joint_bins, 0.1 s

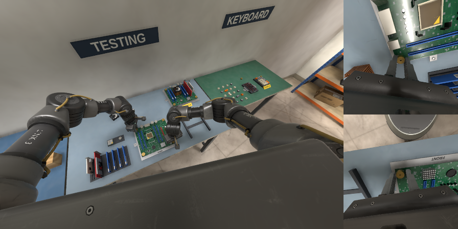R joints 53 12 -95 86 -74 -35 143, 390 -81 43, 0 0 -100, -29 96 0, 29. L joints 72 10 -124 64 -49 -1 -138, 536 170 43, 0 1 -100, -96 29 0, 19. Torso joints 931. Base. Camera 118 -15 813, 53 -11 -84, -20 -98 0

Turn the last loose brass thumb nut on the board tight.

133 127 119 129 133 133 88 70 123 130 140 125 120 122 163 80 128 128 128 128
